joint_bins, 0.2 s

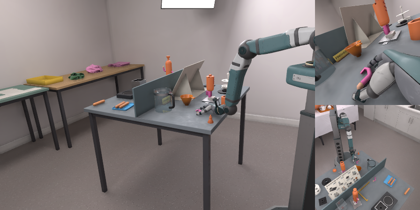R joints 80 92 78 -62 76, 209 -645 9, 70 -61 -38, -66 -76 0, 52, tips 16 1 124, 15 93 126, 6 43 74. Torso joints 785. Base. Camera 1005 559 536, -36 -88 -31, -91 40 -7

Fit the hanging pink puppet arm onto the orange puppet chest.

128 128 128 128 128 118 128 132 128 128 125 128 128 128 128 128 128 128 128
